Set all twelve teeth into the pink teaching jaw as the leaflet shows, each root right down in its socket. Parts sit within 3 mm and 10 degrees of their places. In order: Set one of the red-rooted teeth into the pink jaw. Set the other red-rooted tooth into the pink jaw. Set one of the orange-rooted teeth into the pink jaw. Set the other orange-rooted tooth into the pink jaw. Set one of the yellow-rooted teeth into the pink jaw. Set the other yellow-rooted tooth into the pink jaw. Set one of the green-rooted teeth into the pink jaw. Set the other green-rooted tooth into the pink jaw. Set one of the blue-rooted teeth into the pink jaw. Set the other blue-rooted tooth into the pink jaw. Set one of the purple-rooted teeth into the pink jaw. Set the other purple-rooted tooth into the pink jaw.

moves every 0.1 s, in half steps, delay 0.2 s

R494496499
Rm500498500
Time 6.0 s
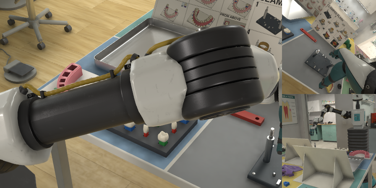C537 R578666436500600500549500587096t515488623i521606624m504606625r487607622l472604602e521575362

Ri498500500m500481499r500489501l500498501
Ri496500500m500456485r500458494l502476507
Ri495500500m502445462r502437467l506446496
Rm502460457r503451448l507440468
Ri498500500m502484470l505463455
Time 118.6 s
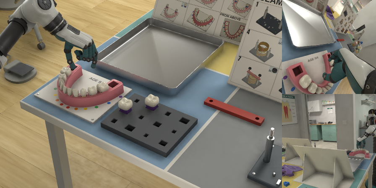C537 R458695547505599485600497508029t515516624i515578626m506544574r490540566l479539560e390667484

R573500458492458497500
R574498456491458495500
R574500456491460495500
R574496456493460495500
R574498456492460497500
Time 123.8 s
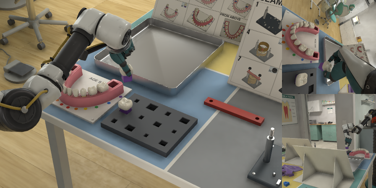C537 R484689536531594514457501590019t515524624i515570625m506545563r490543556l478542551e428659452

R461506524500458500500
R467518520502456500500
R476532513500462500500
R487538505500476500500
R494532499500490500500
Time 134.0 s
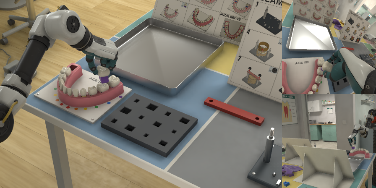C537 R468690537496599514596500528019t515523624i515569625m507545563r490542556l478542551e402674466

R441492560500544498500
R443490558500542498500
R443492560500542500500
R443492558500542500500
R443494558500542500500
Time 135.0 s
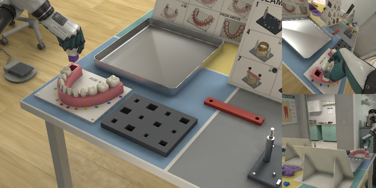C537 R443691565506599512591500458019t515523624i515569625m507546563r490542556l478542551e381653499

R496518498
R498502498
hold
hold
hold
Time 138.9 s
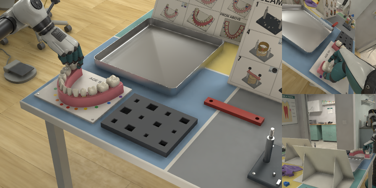C537 R442705566506599513588501452025t515519624i515575625m507543569r490542560l478540553e382652500

R499436494496492500500i500501500
R497426490490482501500t500496500i499505500r500499503
R495426475486474502500t500484500i500516500r500500502l501500501
R493432459481468504500t500473499i500526499m500500501r500500502
R492442445479466504500t500477498i500522498
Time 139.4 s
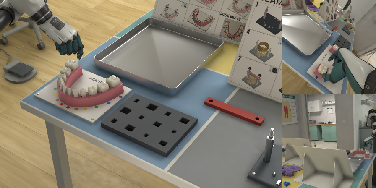C537 R442692564504600508592500462038t515511624i515584626m507543574r490540564l478539559e381654498

R493448441479466504500
R491452437479466504500
R491454439479466504500t500498500
R492458447483470504500
R493466459486476502500
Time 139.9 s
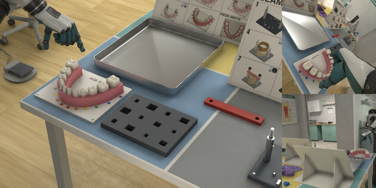C537 R440680550500600492599499489071t515488623i515603625m507543574r490540566l479539559e379663492

R495480475
hold
hold
hold
R498496500500500500500
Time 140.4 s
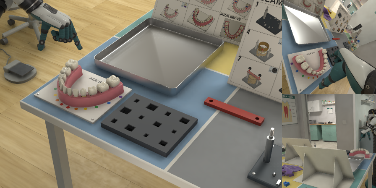C537 R440676544500599486600500500071t515487623i515603625m507543574r490540566l479539559e379665490

hold
R496496498
hold
hold
hold
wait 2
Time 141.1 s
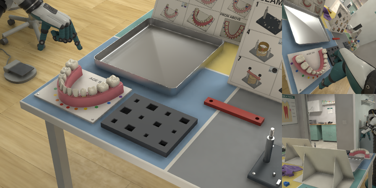C537 R440676544500599486600500500071t515487623i515603625m507543574r490540566l479539559e379665490

hold
hold
hold
hold
hold
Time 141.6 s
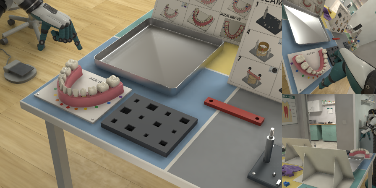C537 R440676544500599486600500500071t515487623i515603625m507543574r490540566l479539559e379665490

done
